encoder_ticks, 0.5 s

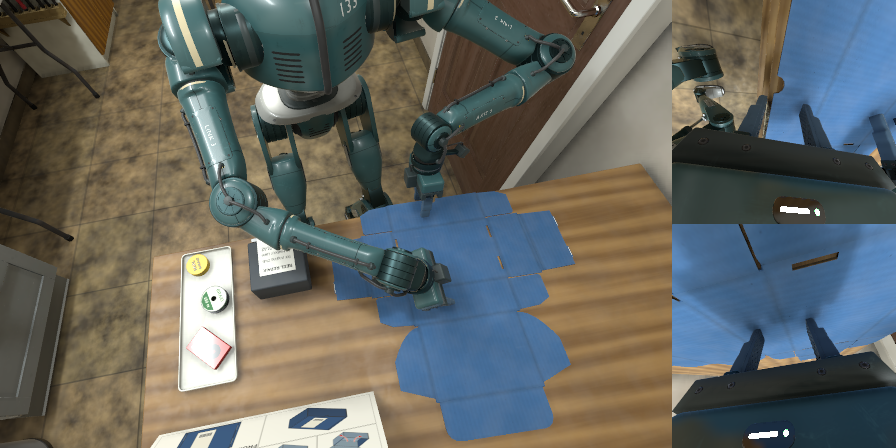R joints 68 4 -81 56 87 -54 -35, 560 111 818, 11 57 -82, -98 19 0, 59. L joints 60 50 -85 130 51 -84 -21, 356 156 813, 23 -3 -97, 95 -19 24, 46. Torso joints 361. Base. Camera 691 -132 1544, -44 9 -90, 32 94 -6
2825,2092,1131,2690,3034,1436,1655,59,2734,2617,1080,3528,2627,1088,1814,46,361,0,0,2048

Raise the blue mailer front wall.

2819,2086,1126,2682,3032,1438,1651,60,2749,2602,1092,3495,2661,1084,1791,46,361,0,0,2048
